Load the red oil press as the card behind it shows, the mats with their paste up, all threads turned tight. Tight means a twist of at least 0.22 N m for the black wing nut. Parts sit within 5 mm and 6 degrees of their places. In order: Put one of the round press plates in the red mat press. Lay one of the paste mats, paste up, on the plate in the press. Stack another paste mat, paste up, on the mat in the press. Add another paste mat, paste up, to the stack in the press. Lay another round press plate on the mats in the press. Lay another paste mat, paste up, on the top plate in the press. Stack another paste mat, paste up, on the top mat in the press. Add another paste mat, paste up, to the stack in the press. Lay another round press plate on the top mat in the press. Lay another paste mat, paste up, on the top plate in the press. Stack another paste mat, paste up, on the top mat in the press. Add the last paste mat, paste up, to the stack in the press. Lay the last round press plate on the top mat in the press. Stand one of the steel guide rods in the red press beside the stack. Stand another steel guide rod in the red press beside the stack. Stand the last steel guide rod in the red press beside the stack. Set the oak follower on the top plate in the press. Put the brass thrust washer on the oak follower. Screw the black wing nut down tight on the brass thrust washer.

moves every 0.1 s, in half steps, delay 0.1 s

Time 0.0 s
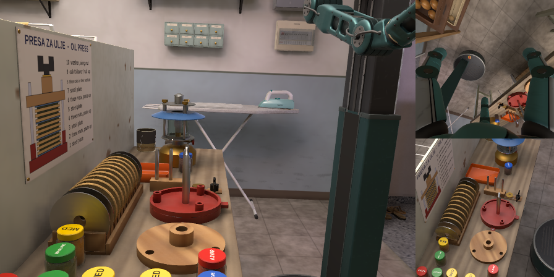C511 R631515420500600500400500494148t500416653i573542653m427542653e605477481

hold
R485508497500498503500t500506500i495497500m505497500
R459520494498496507500t500512500i490494500m510494500
R431534491494494512500i490494500m510494500
R412544489494492515500t500509500i491495500m509495500
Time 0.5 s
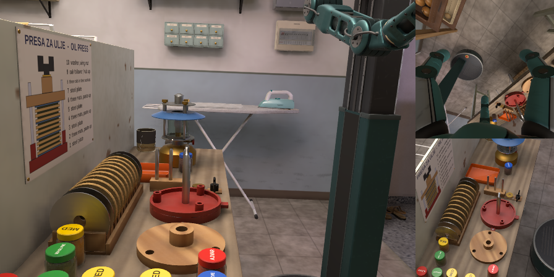C511 R624519419495600498400495492131t500426653i564537653m436537653e602479482

R400550490494490518500t500506500i491495500m509495500
R394548490494490518500t500505500i491495500m509495500
R396548491494490518500t500505500i491495500m509495500
R395546494495490519500t500507500i491495500m509495500
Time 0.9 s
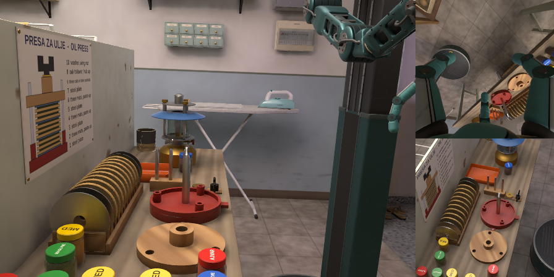C511 R602529417484598493403483486111t500433653i554531653m446531653e594482483

R396546498495488519500t500508500i490495500m510495500
R393544501495488519500t500508500i490494500m510494500
R391542505495488519500t500508500i490494500m510494500
R391538508495486519500t500508500i490494500m510494500
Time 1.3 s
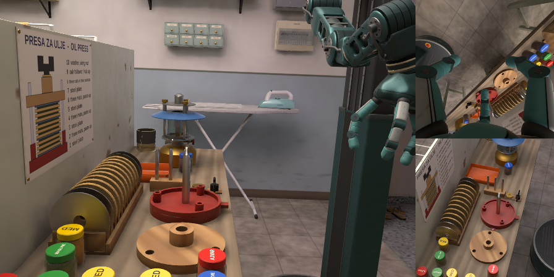C511 R580538416471595488407469478087t500443653i543525653m457525653e587486485

R392538509497486518500t500508500i490494500m510494500
R392534512497486518500t500508500i489494500m511494500
R390532516497486518500t500511500i489494500m511494500
R389530522499484518500t500512500i489494500m511494500
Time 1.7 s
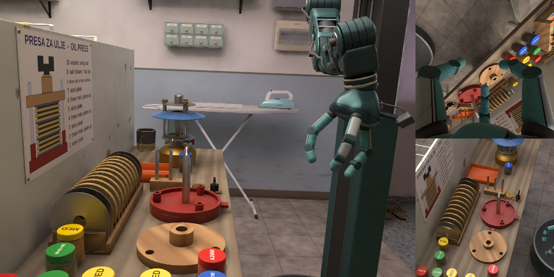C511 R557545419461590482415457470062t500453653i531518653m469518653e578490488

R391526523499484518500t500512500i489493500m511493500
R392524528502484519500t500513500i489493500m511493500
R391520531502484519500t500513499i493496499m507496499
R392516535504482517500t500513499i494497499m506497499
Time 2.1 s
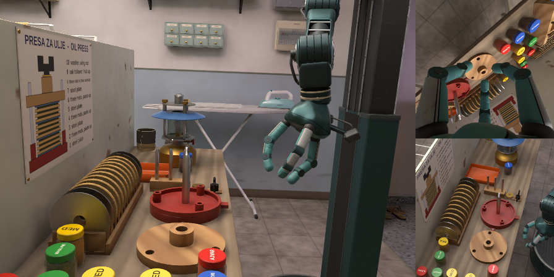C511 R534550424452585478425447460033t500469653i519511653m481511653e570492492

R393514539505482516500t500513500i496498500m504498500
R393510542507480518500t500503499i494497498m506497498
R394504547508480517500t500512494i480489489m520489489
R396500550510480515500t500503500i499500500m501500500
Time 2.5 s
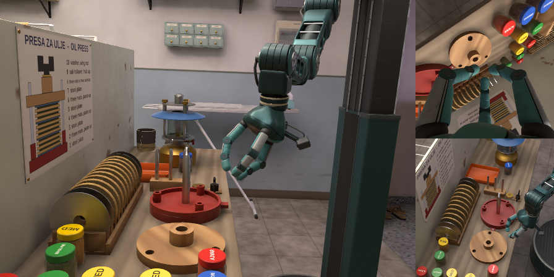C511 R509552434446580474440441446006t500483649i507504648m493504648e562494497

R397498554511480514500t500508497i493496496m507496496
R400496557513480516500t500514494i486492490m514492490
R401490562514480514500t500499502i506503503m494503503
R406488565517480512500t500500501i498499500m502499500
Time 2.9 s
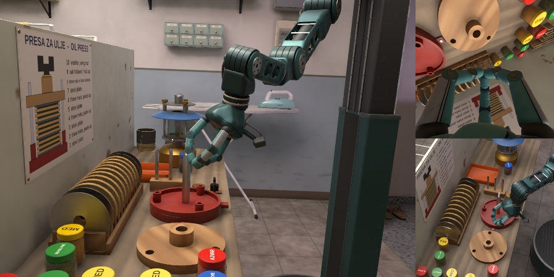C511 R491551444442577473453441434000t500490648i506504648m494504648e553495503

R408486571519478511500t500492505i509505505m491505505
R412486573520478509500
R417488579521480507500t500496502
R424492587522480505500
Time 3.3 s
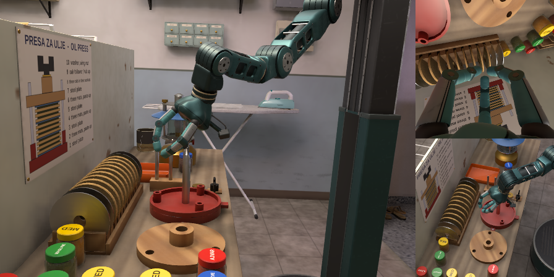C511 R472549459442577474467449421016t500483652i514508652m486508652e545494508

R433500592527480504500
R439508597528482503500
R448512601528484500500
R453516604527484499500
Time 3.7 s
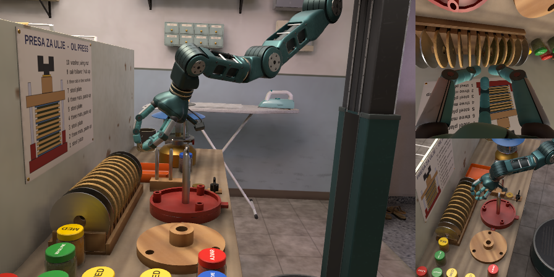C511 R458550482444581483481467408018t500483652i515509653m485509653e539495516

R459518605527482499500
R463522607530482499500
R465522607530484499500
R468522607530486499500
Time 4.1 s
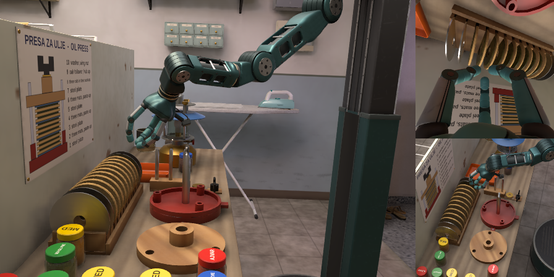C511 R451554502447584491492484402018t500483652i515509653m485509653e536499524

R475518594526486497500
R483514575522488498500
R489508547513494500500
R496504521506498501500
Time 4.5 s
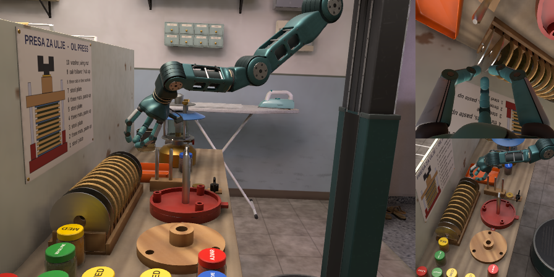C511 R447557518448586500500499400018t500483652i515509653m485509653e535502531

hold
hold
hold
hold
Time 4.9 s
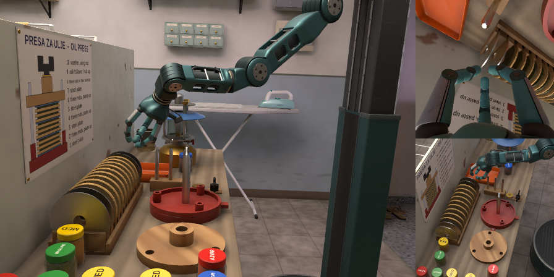C511 R447557519448586500500500400018t500483652i515509653m485509653e535502531

R498500501
B500500501
R500498503 B500500502
R500498503 B500500504
R499500506500502500500 B500500505
R498502507 B500500506
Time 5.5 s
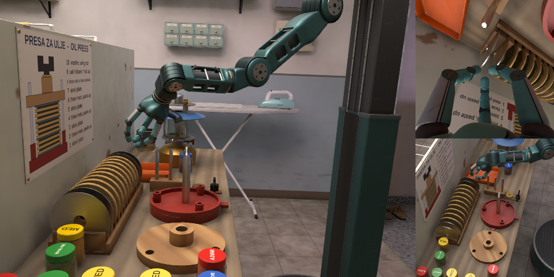C511 R447557518448586500500500400018t500483652i515509653m485509653e535502530

R498500510 B500500507
R496500511500502500500 B500500508
R496500514 B500500509
R495500517500504500500 B500500509
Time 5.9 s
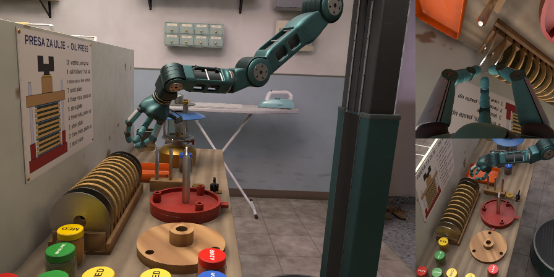C511 R447557517448586499501500400018t500483652i515509653m485509653e536502530

R496500521 B500500511
R495500522500504500500 B500500512
R493500523500504500500 B500500513
R493498526500504500500 B500500513
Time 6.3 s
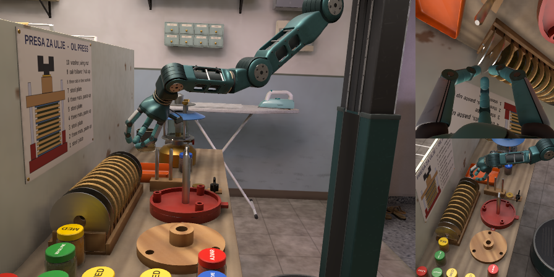C511 R448557516448586499501500400018t500483652i515509653m485509653e536502529

R493500529500506500500 B500500514
R492500532500506500500 B500500515
R491498530500506500500 B500500517
R491500533500506500500 B500500518
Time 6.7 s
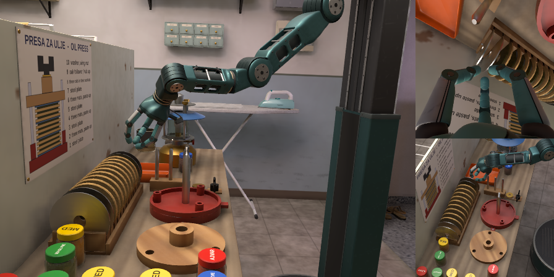C511 R448557515448586499502500400018t500483652i515509653m485509653e536502528

R490500536500506500500 B500500518
R490500539500506500500 B500500518
R490500542500508500500 B500500520
R488500543500508500500 B500500521
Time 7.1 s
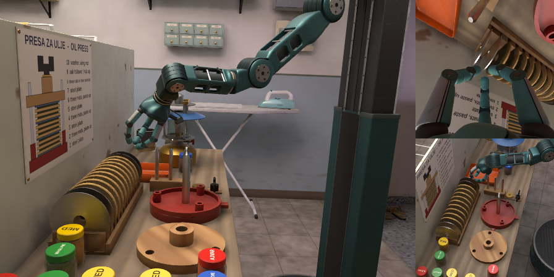C511 R448557514448586498503499400018t500483652i515509653m485509653e537503527

R488500543500508500500 B500500521
R486500547500508500500 B500500521
R488500548500508500500 B500500522
R487500551502508499500 B500500523
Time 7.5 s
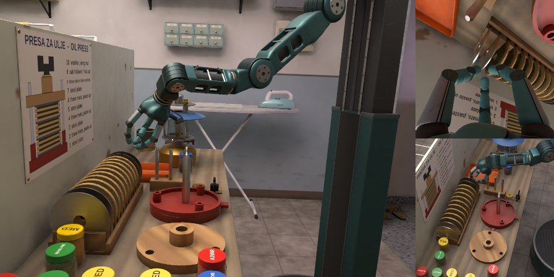C511 R448557513449586498503499400018t500483652i515509653m485509653e537503527

R487500551503508500500 B500500524
R484500551501510502500 B500500524
R486500552500510500500 B500500525
R484498554500510500500 B500500525
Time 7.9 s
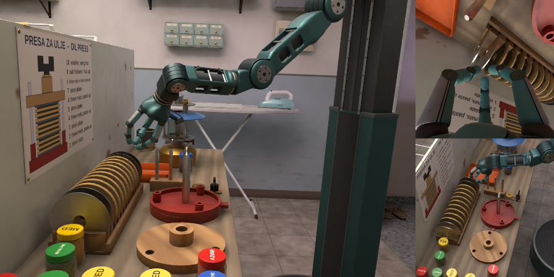C511 R449557512448586498503500400018t500483652i515509653m485509653e538503525

R484500557500510500500 B500500525
R485500558500510500500 B500500525
R485500558500510500500 B500500526
R485500558500510500500 B500500526
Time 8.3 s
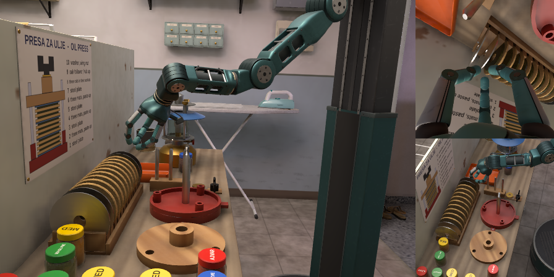C511 R449557512449586498504500400018t500483652i515509653m485509653e538503525

R484500557500510500500 B500500526
R483500559500510500500 B500500526
R482500561500510500500 B500500527
R483500559500512500500 B500500527
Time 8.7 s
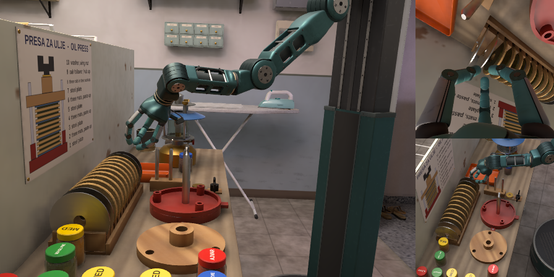C511 R449557511449586498504500400018t500483652i515509653m485509653e538504524

R483500559500512500500 B500500527
R482498561501510502500 B500500527
R482498561501510502500 B500500526
R483500562500510500500 B500500526
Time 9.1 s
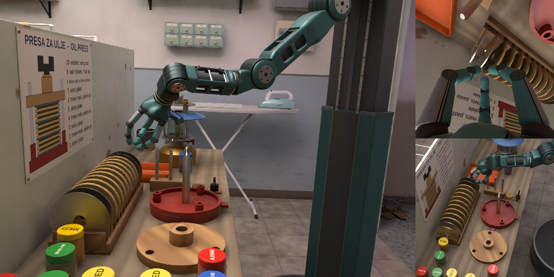C511 R449557511448586498504500400018t500483652i515509653m485509653e539503523

R483500562500512500500 B500500526
R483500559500512500500 B500500526
R483500559500510500500 B500500526
R483500559500510500500 B500500526
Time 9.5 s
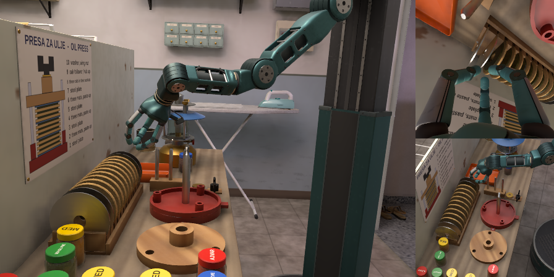C511 R449557511448586498504500400018t500483652i515509653m485509653e539503523

R483500559500510500500 B500500525
R484500557500510500500 B500500525
R485500558502510499500 B500500524
R484498557502510499500 B500500524
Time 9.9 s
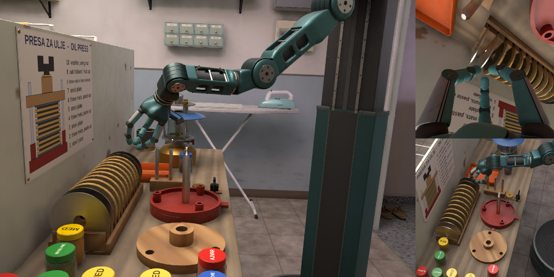C511 R449557511449586497504499400018t500483652i515509653m485509653e539503522

R484498557501510502500 B500500523
R484500554501510502500 B500500523
R485502555500510500500 B500500522
R484498551500510500500 B500500521
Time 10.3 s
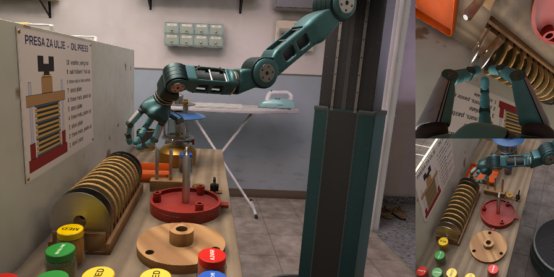C511 R449557512448586498504500400018t500483652i515509653m485509653e539502522

R486500552500510500500 B500500521
R486500550500508500500 B500500521
R488500548500508500500 B500500520
R488500546500508500500 B500500518
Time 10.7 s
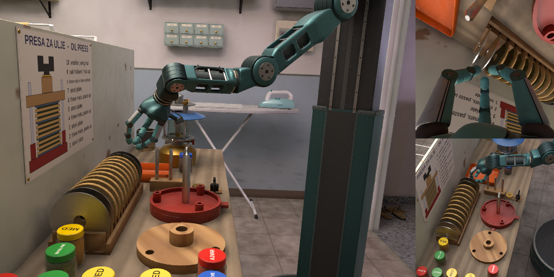C511 R448557513449586498503500400018t500483652i515509653m485509653e539501521

R488500546500508500500 B500500517
R487500544500508500500 B500500517
R488498540500508500500 B500500516
R490498539500506500500 B500500516
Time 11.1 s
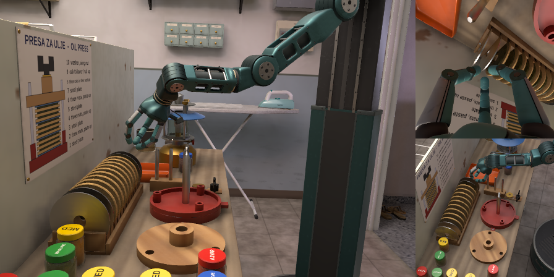C511 R448557514449586499502500400018t500483652i515509653m485509653e539500521

R490500536500506500500 B500500514
R490500536500506500500 B500500513
R491498533501506502500 B500500512
R492500532500506500500 B500500512
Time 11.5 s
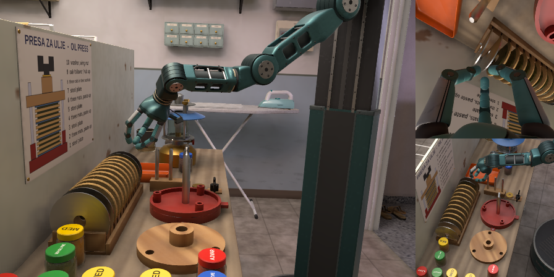C511 R448557514449586499502500400018t500483652i515509653m485509653e539500521

R493502529500506500500 B500500511
R493500526500504500500 B500500509
R494500525500504500500 B500500508
R493500523500504500500 B500500507
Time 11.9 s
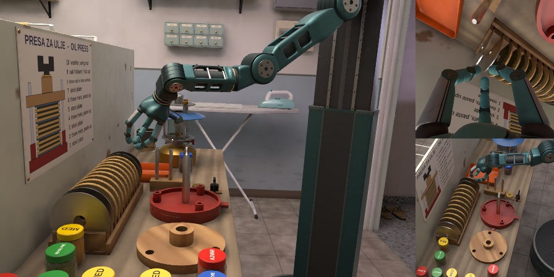C511 R448557516449586499501500400018t500483652i515509653m485509653e539499522

R495500519500504500500 B500500507
R495498517 B500500505
R497500515500502500500 B500500504
R497500512500502500500 B500500503
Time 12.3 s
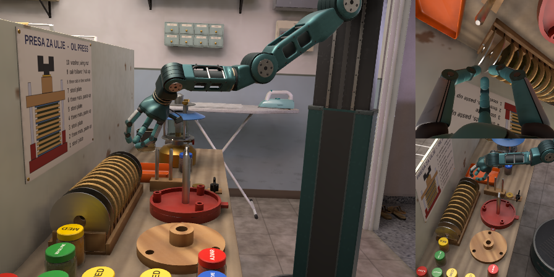C511 R447557517449586499501500400018t500483652i515509653m485509653e539499522

R498500510500502500500
R499500508500502500500
R499500511 B501500501
R500500513500502500500 B502500502
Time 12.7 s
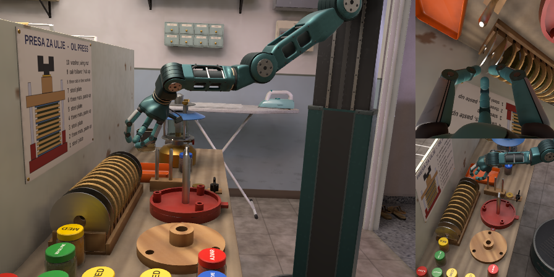C511 R447557518449586500500500400018t500483652i515509653m485509653e538499523

R501500514 B504500504
R504500517500502500500 B505500506
R505500522 B507500509
R506500526501502502500 B508500510
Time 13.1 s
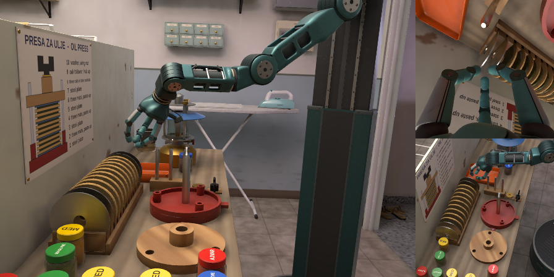C511 R447557518449586499501499400018t500483652i515509653m485509653e539501522

R508500532501504502500 B510500512
R507500541502504499500 B511500513
R506500546500506500500 B513500515
R507502551500506500500 B513500516
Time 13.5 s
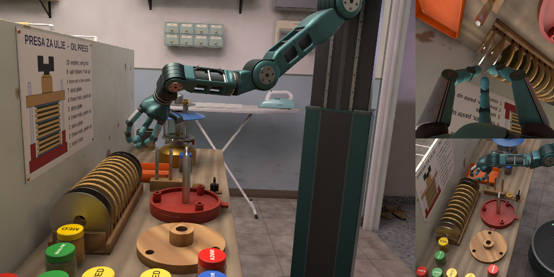C511 R448557516449586499502500400018t500483652i515509653m485509653e540505519

R507500556500506500500 B514500517
R507500563500506500500 B515500518
R507500566500506500500 B516500519
R508502568500506500500 B517500520
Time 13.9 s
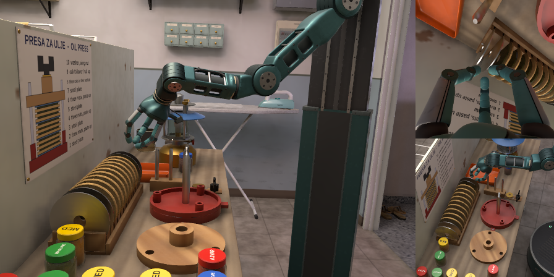C511 R448557515448586499502500400018t500483652i515509653m485509653e541509517

R507500569500508500500 B517500520
R508500573500508500500 B518500521
R507498576502508499500 B518500521
R507500576502508499500 B518500521
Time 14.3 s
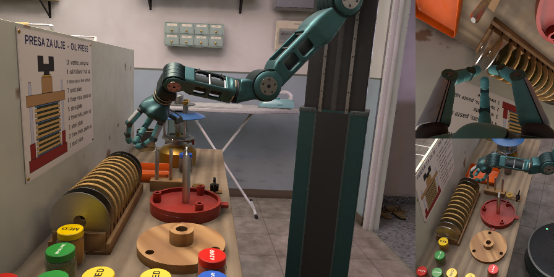C511 R448557514449586498503500400018t500483652i515509653m485509653e542512513

R506500575500508500500 B517500521
R507500576500508500500 B517500521
R506498577501510502500 B517500520
R506498575501510502500 B516500519
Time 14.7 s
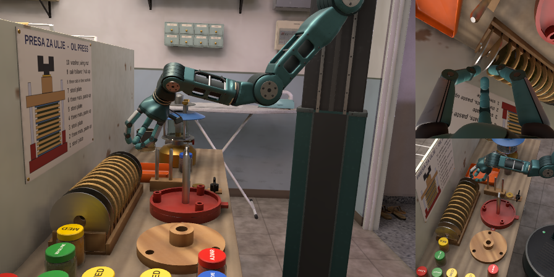C511 R448557515449586498503500400018t500483652i515509653m485509653e542515510

R505502570500508500500 B515500519
R505500567500508500500 B515500518
R504498566500508500500 B514500516
R504500563500508500500 B513500514
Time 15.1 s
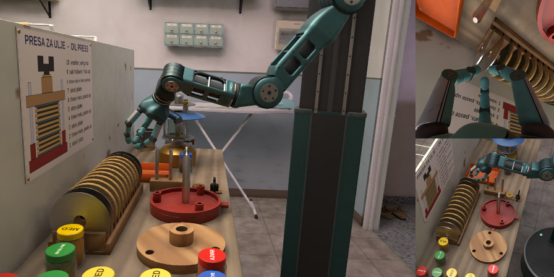C511 R447557515448586499502500400018t500483652i515509653m485509653e542516507

R505500557500506500500 B511500513
R504500550500506500500 B510500512
R502500544500506500500 B509500511
R503500542 B508500509
